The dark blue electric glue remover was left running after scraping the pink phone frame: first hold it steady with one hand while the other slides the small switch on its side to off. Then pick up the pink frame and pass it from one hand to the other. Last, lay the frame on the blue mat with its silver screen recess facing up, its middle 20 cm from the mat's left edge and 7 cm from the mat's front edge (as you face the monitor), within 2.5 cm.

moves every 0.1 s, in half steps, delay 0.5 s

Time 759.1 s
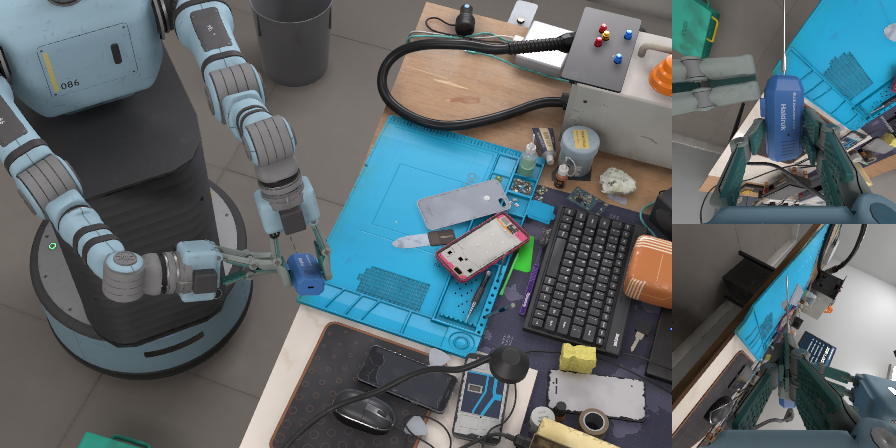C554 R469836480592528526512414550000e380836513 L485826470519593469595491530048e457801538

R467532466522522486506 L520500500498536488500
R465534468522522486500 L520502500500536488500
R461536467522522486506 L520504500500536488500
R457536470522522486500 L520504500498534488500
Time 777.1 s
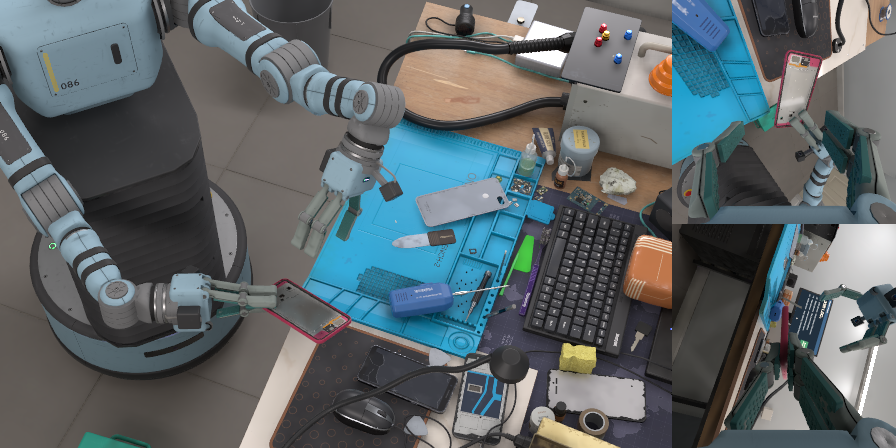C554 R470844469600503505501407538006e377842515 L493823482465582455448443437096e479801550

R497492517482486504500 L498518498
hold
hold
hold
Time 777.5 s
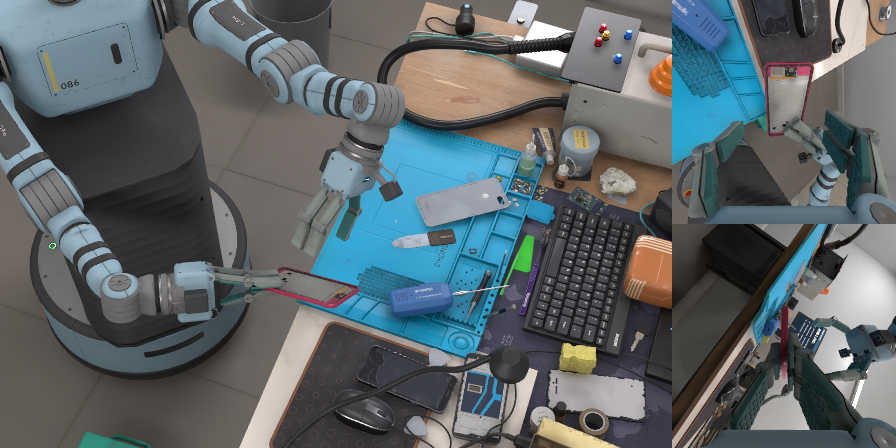C554 R470842475597512519499418558006e379837512 L492824482465582455448443436096e479803550

hold
hold
L495514495502500500496
L489528488502500500492
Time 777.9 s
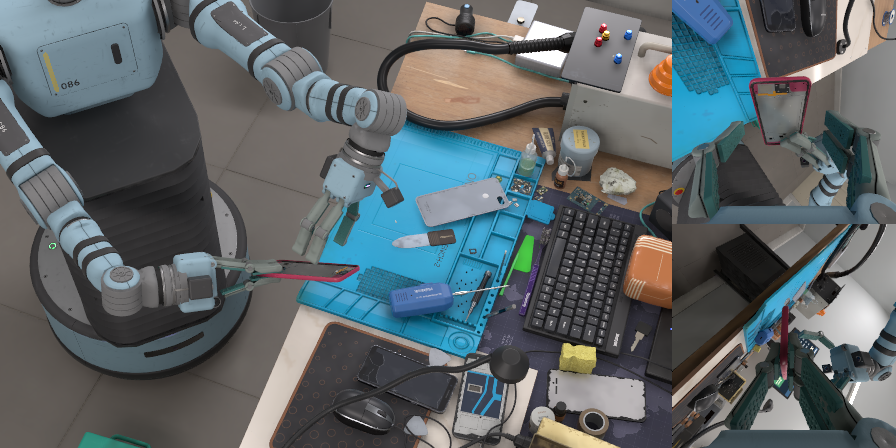C554 R470840478595517526496425566006e379834512 L492827482463581454453441434096e479805550

L486534482502502500500
L489530484
L494520489
hold
L500500500
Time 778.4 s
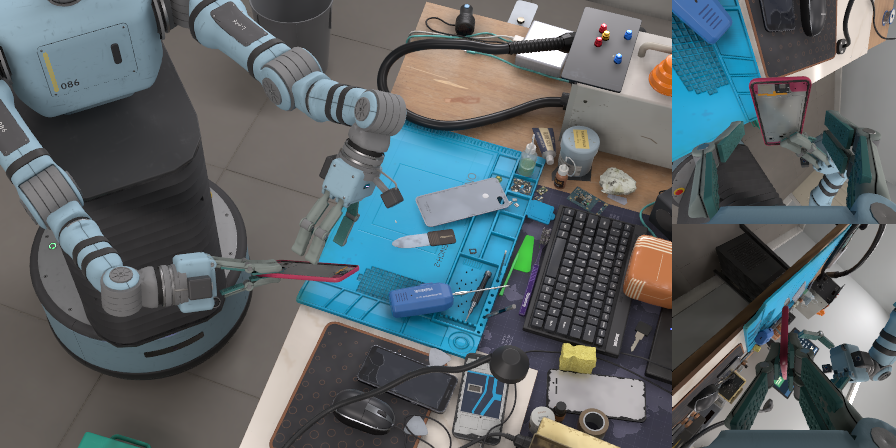C554 R470840478595517525496425566006e379834512 L492829481463581455453442434096e478807550

hold
hold
L500500500500500500460
L500498500500500500460
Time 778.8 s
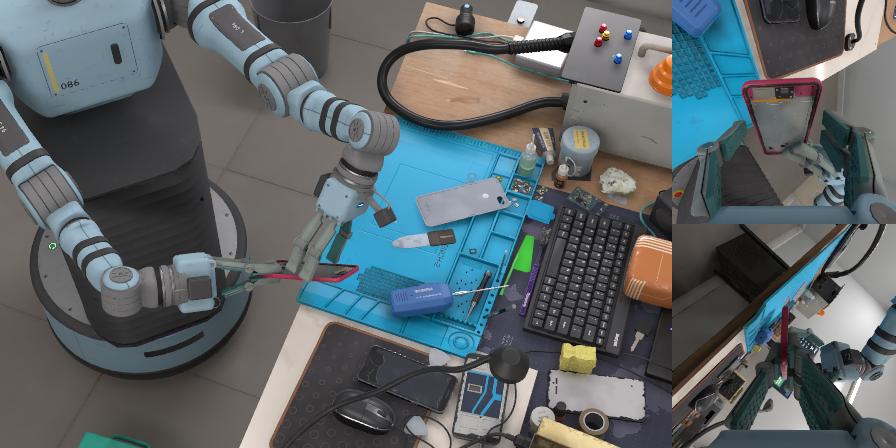C554 R470840478595517525496425566006e379834512 L490834478463582456452442434088e477807549

L500498502500500500460
L498500502500500500460
L498500500500500500490
L498498500500500500490
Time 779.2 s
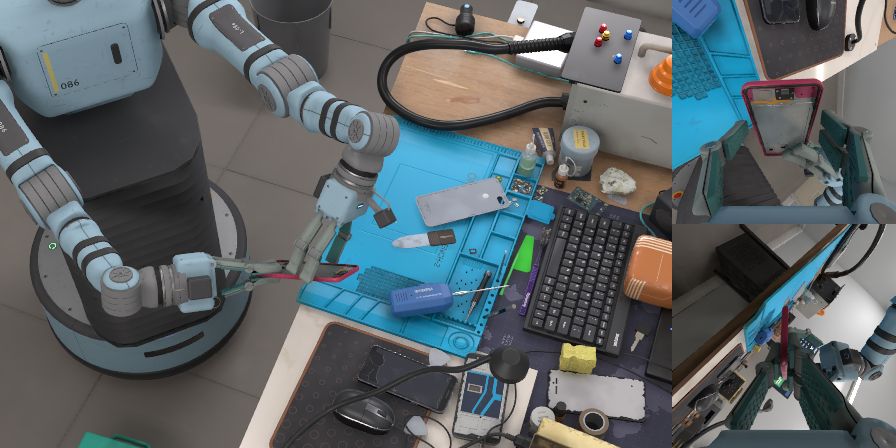C554 R470840478595517525496425566006e379834512 L490834478463582456452442434088e477808549

L500498500500500500490
hold
hold
hold
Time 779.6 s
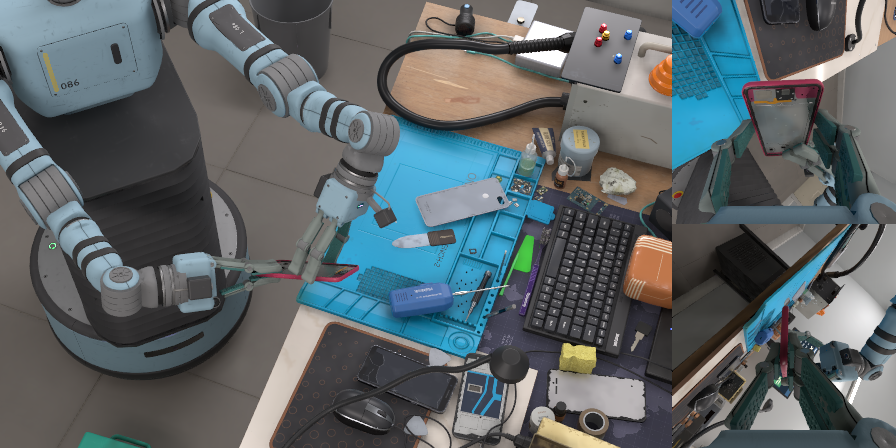C554 R470840478595517526496425566006e379834512 L490834478463582456452442434074e477808549

hold
R500500502500500500530
hold
hold
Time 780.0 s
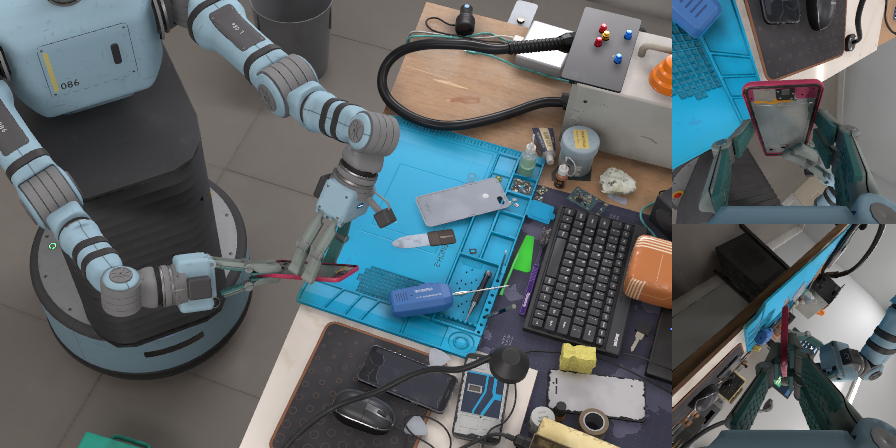C554 R470840478595517525496425566006e379834512 L490834478463582456452442434074e477808549

hold
hold
hold
R485496497
R463492489
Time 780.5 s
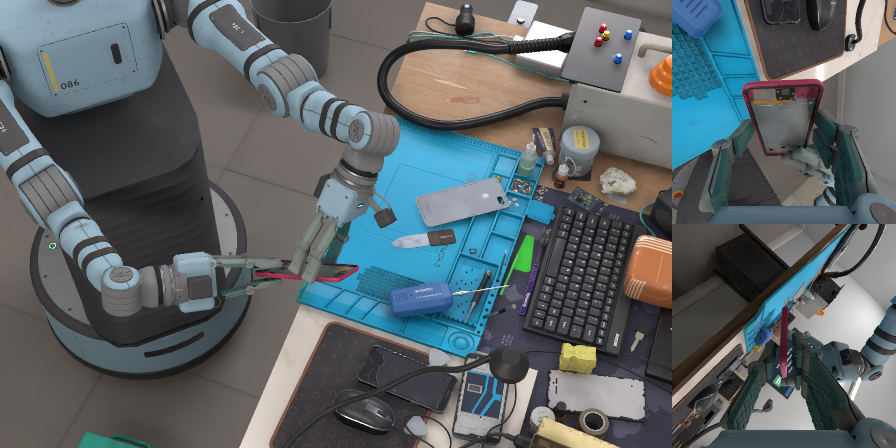C554 R470840478595517525496425566036e379834512 L490834478463582456452442434074e477808549

R444492476498502500500 L504502507504492507500
R438494463496506501500 L514508520506476521500
R439496451494508501500 L527512533508464531500
R442498442490512502500 L535512542509462533500
R451498449492512502500 L538508547511460533500
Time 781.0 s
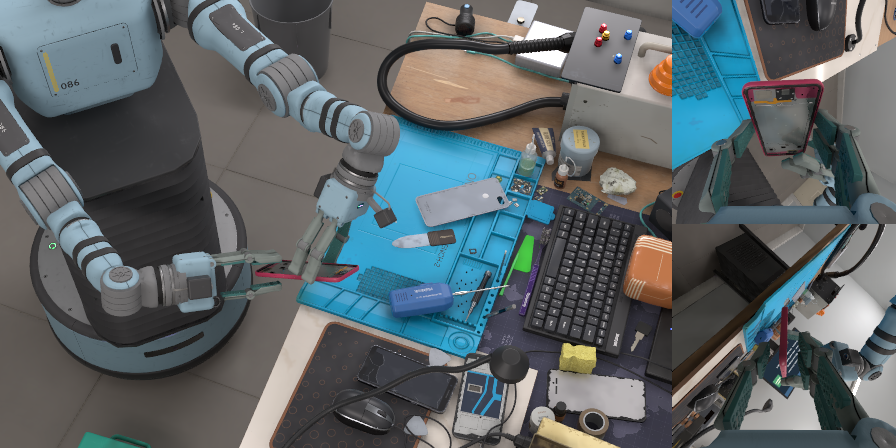C554 R468840478595517525496425566036e378837512 L490834478463582456452442434074e477808549

R475498474496506501500 L536502550512460530500
L540498555512458528500
L543498561514456528500
L541498563515456526500
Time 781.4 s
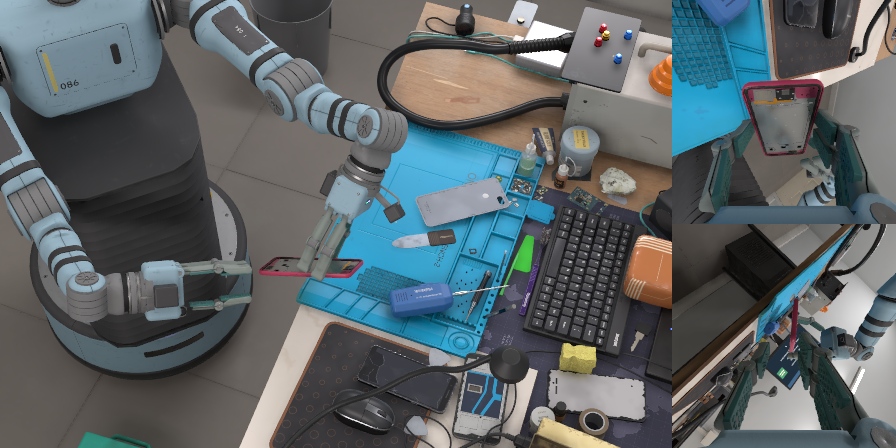C554 R455839469596519520500427569036e370841508 L494835483460578452475440424074e483817554

R500500500 L537500564517456523500
L536502566516456521500
L534504567518456521500
L529508566520456518500
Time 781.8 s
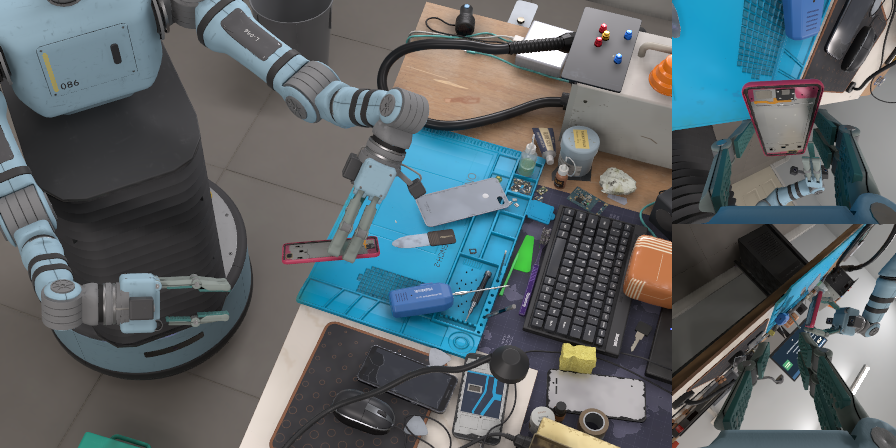C554 R451839464597520515503429571036e368841507 L502836493460573444512444418074e490826564

L527512566522454518500
L525518564524456516500
L523524563524456516500
L520530561525456513500
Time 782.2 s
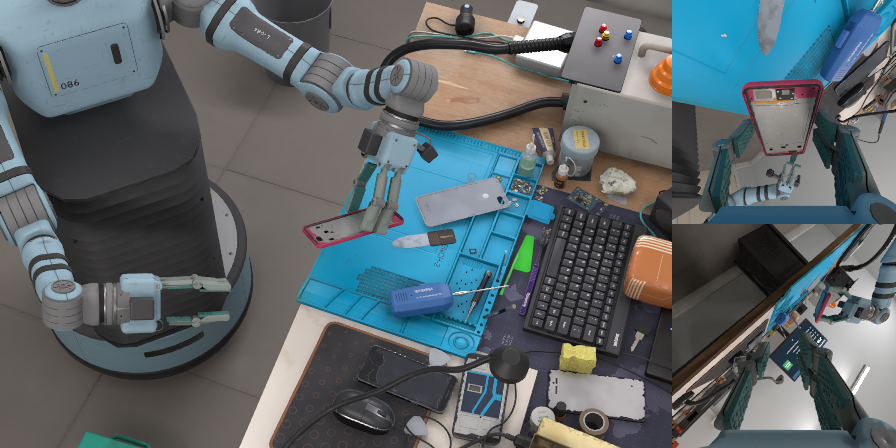C554 R451839464597520515503429571036e368841507 L510836507468574440546457422074e496831576

L520536561527456513500
L517540554524460509500
L510538539518472507500
L505536525511482504500
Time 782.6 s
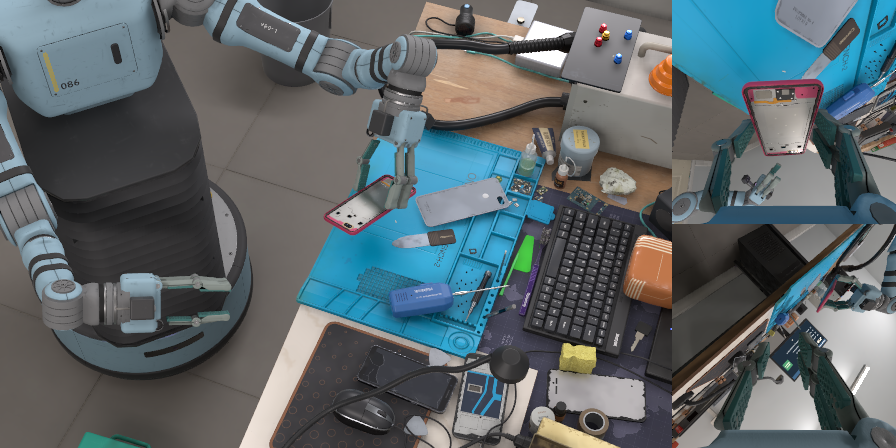C554 R451839464597520515503429571036e368841507 L516839520479579443574475438074e500834589

L502532512
L501524504
hold
hold
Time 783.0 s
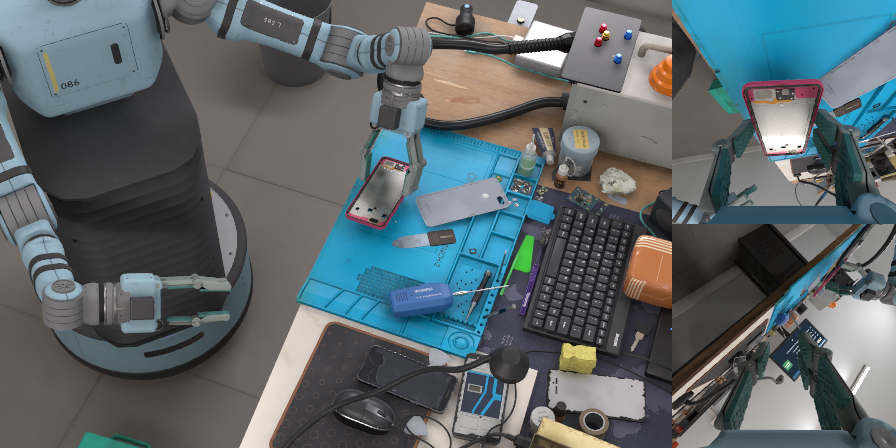C554 R451839464597520515503429571036e368841507 L520847531489587451591489461074e501835599

hold
hold
L498502500
L498502500500500500512
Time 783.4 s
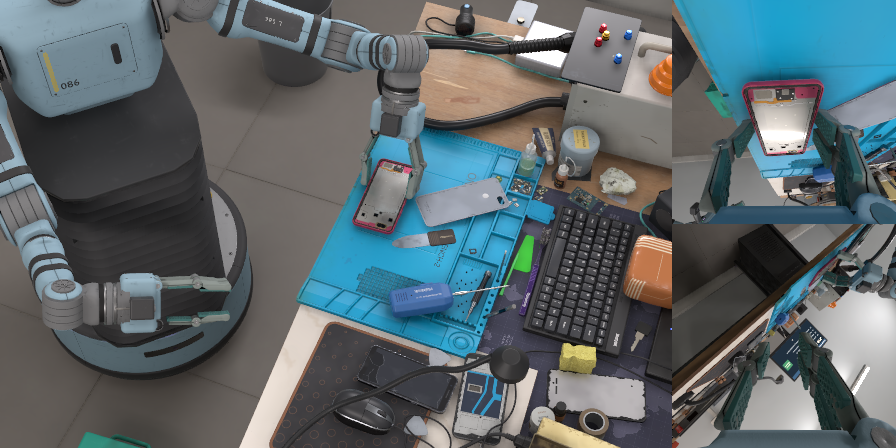C554 R451839464597520515503429571036e368841507 L520853534490588454593492465074e501837603

hold
L500500500
hold
L500494500
L500470500
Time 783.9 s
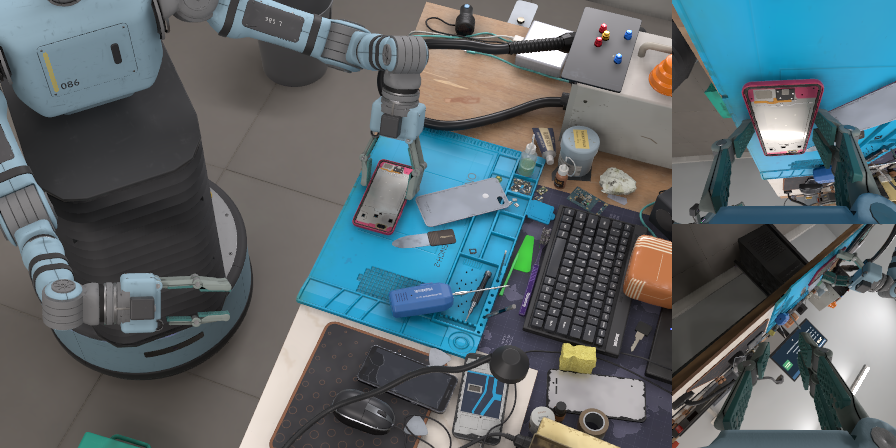C554 R451839464597520515503429571036e368841507 L520853534490588454593492465074e501837603

L504442499496500501500
L509420484488498500500
L512412469478496500500
L515406460472494502500
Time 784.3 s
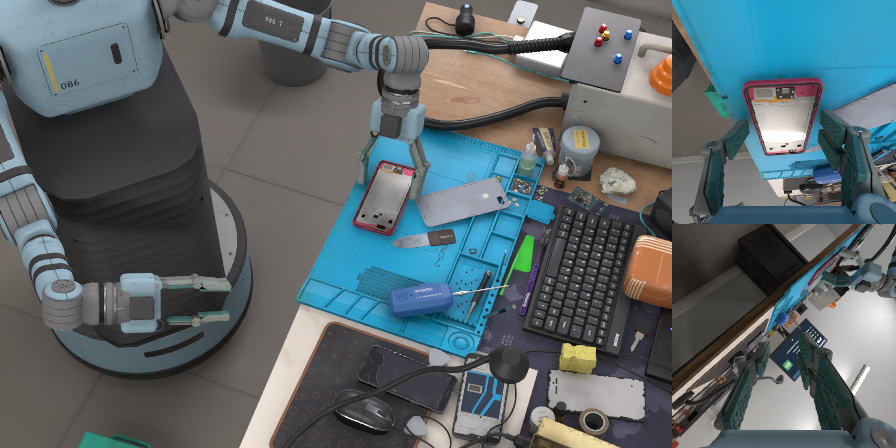C554 R451839464597520515503429571036e368841507 L520853534490588454593492465086e501837602

L513410465472496502500
L507440476482498500500
hold
hold
